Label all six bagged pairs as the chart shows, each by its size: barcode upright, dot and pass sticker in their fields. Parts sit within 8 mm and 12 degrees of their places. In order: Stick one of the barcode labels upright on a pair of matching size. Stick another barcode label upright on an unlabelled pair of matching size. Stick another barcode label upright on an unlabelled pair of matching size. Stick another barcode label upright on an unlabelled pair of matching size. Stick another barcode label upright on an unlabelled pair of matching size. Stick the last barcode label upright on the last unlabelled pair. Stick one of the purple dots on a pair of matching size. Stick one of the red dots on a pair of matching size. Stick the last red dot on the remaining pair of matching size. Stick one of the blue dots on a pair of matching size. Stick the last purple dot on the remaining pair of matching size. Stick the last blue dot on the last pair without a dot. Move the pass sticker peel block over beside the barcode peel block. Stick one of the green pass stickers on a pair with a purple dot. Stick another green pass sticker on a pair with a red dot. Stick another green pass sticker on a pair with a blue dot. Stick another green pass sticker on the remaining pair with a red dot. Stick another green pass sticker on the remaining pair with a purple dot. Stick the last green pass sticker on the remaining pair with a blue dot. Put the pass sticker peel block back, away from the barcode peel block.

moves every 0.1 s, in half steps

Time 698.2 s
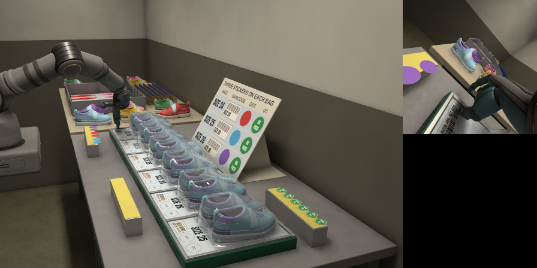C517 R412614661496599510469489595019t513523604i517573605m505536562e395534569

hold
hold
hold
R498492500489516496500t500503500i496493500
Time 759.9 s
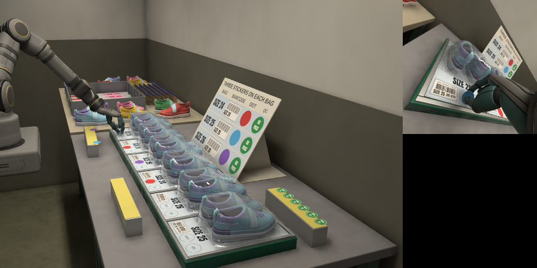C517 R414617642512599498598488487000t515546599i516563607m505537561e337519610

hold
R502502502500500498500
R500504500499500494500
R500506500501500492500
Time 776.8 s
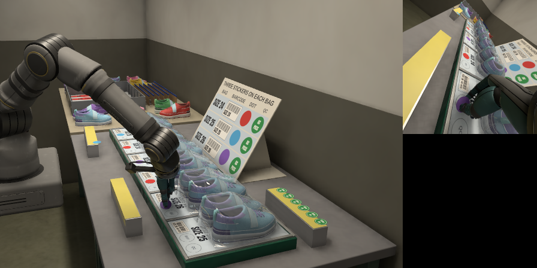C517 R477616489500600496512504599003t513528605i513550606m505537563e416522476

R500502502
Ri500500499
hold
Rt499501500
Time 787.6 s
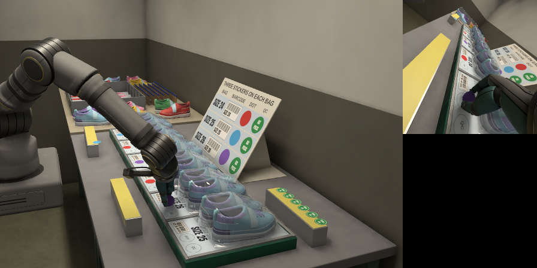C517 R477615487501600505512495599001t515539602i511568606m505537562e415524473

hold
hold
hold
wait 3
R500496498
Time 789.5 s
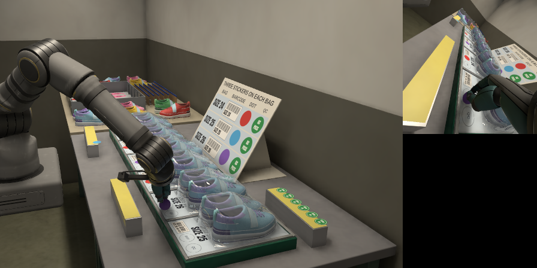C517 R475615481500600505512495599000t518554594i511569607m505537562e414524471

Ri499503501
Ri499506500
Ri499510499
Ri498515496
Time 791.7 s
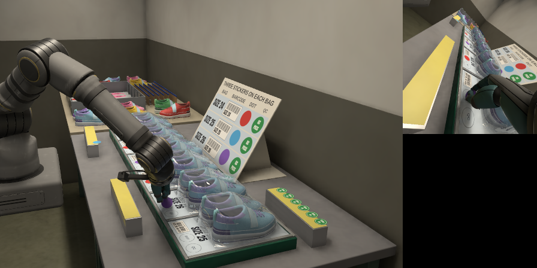C517 R475616482501600505512495599000t518555592i509582605m505537562e414524471

R498506511508500499500
R499510506514500498500
R500512502518500497500
R500512498520500497500
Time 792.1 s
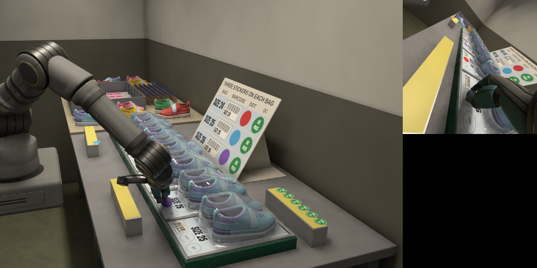C517 R474617484502599512512488598000t518555592i509582605m505537562e414526469

R500512498520500497500
R500510498518500497500
R502508498516500497500
hold
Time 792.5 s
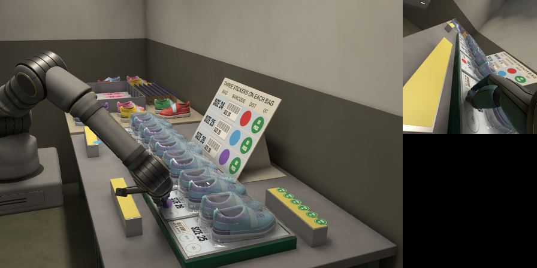C517 R474619484504597523512477597000t518555592i509582605m505537562e414531465

R500502500
R500500502502500500500
hold
hold
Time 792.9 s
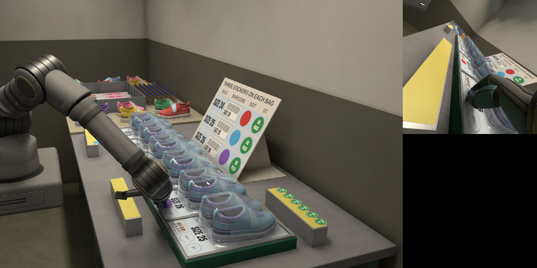C517 R474619484504597525512474596000t518555592i509582605m505537562e414532464

hold
R500496500
R500492500
hold
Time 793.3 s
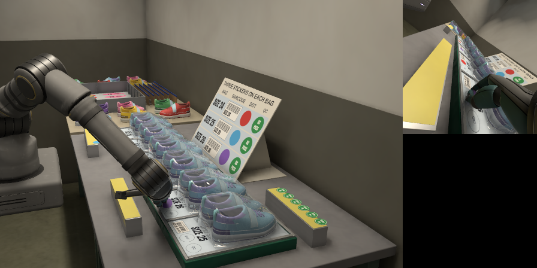C517 R474619484504597525512474596000t518555592i509582605m505537562e414532464

hold
hold
hold
Ri506500500
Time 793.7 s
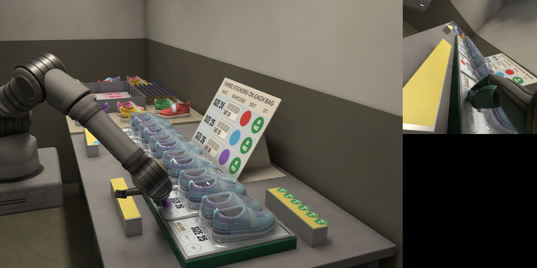C517 R474618484504597525512474596000t518555592i510582606m505537562e414531464

Ri506499501
hold
hold
hold
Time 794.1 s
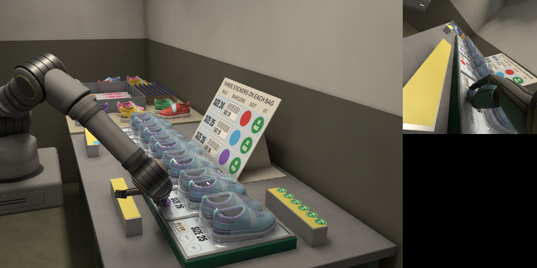C517 R474618484504597525512474596000t518555592i515581606m505537562e414531464

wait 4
R504498501498500500500
R508498501496500501500
R510496498494500501500
R510498498494500501500
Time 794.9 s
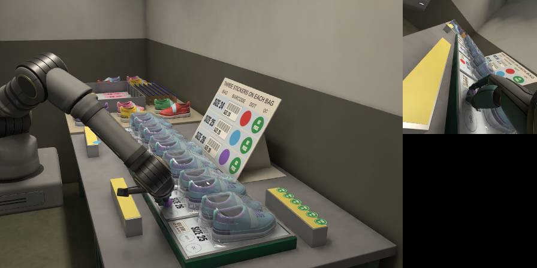C517 R476618484504597523512477596000t518555592i515581606m505537562e415531465

R506498499
hold
hold
Rt500499501i501506498
Rt499494504i503508497
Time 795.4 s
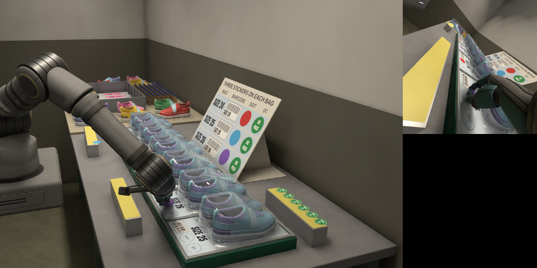C517 R476618483504597522512478597000t518555592i516582606m505537562e415531466

Ri505507497
Rt499495503i506507497
Ri504500499
Ri501493502
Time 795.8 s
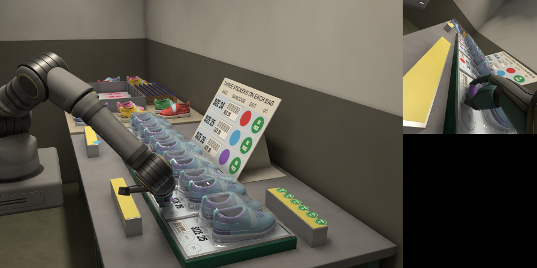C517 R476618483504597522512478597002t517549596i522590603m505537562e415531466

Ri498489503
hold
Ri498495501
hold
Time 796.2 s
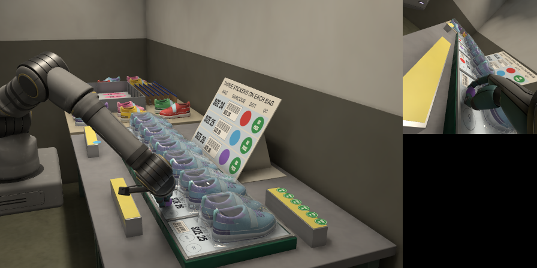C517 R476618483504597522512478597000t516549596i520580606m505537562e415531466

hold
hold
R501492508490500502500
R502486514480500503500
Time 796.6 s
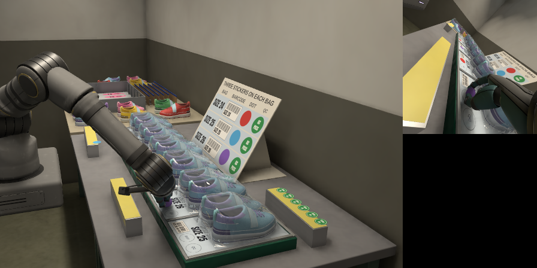C517 R476618484503598521512479597000t516549596i519579606m505537562e415530466

R504482522474500504500
R505486519474500504500
R505492515482500503500
R501496508
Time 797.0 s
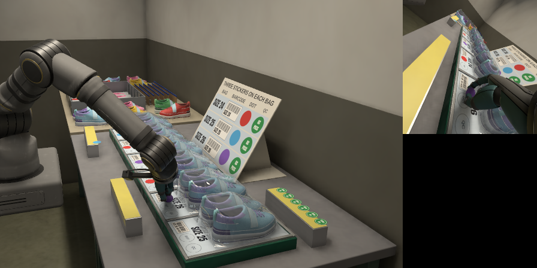C517 R477615486501600506512494599000t516549596i519579606m505537562e415524472

hold
hold
hold
Ri499494500
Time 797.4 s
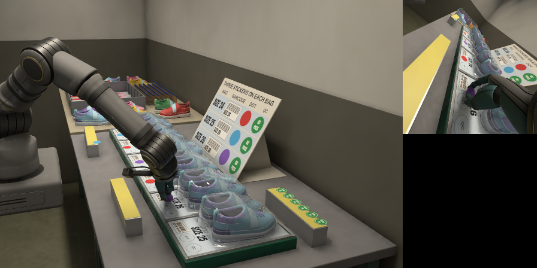C517 R477615487501600505512495599000t516549596i519578606m505537562e415524473

Ri499488500
hold
hold
hold
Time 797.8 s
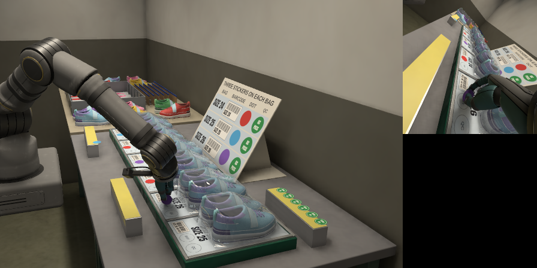C517 R477615487501600505512495599000t516549596i518567606m505537562e415524473

hold
Rt500499502
Rt499498502
hold
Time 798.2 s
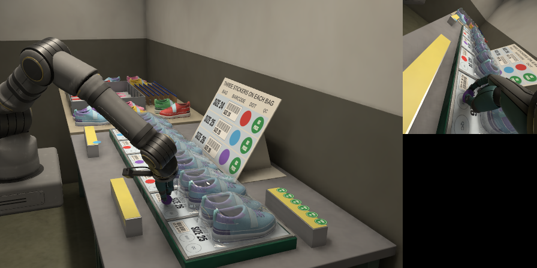C517 R477615487501600505512495599000t516548598i518567606m505537562e415524473

hold
hold
hold
R502502502
hold
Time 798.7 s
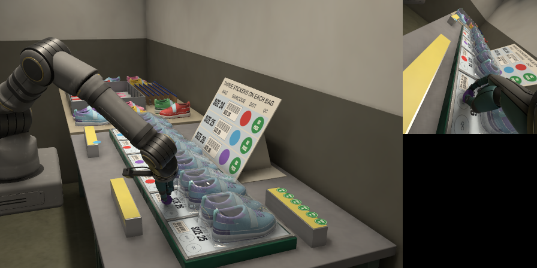C517 R477615487501600505512495599000t516547598i518567606m505537562e415524473

hold
hold
Rt501504497
hold
Rt501504498
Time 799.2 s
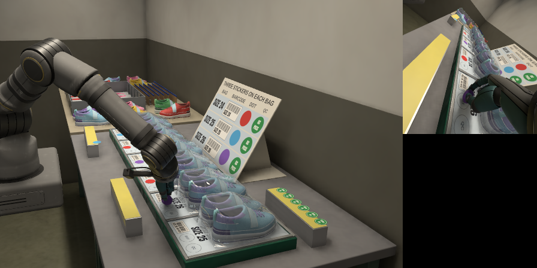C517 R477616487501600505512495599000t516550596i518567606m505537562e415524473

hold
hold
hold
hold
hold
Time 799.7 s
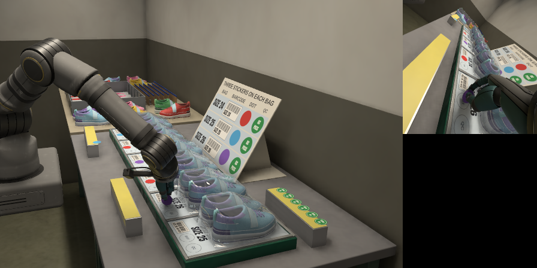C517 R477616487501600505512495599000t517551596i518567606m505537562e415524473

hold
R501504494512500498500
R500508490524500496500
R500512490526500496500
R501512496520500497500
